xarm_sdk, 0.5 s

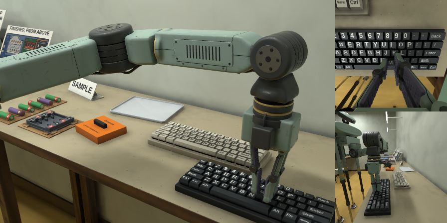R 667 -392 59, 0 0 -100, 27 -96 0, 14. Base. Camera 190 -694 436, 59 71 -39, 77 -64 -1
arm.set_servo_cartesian([666.9, -392.2, 58.8, -179.8, -0.1, 15.4])
arm.set_gripper_position(101)
base.move(0.0, 0.0, 0.0)

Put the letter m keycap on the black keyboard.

arm.set_servo_cartesian([667.0, -392.4, 50.0, -179.9, -0.1, 15.4])
arm.set_gripper_position(58)
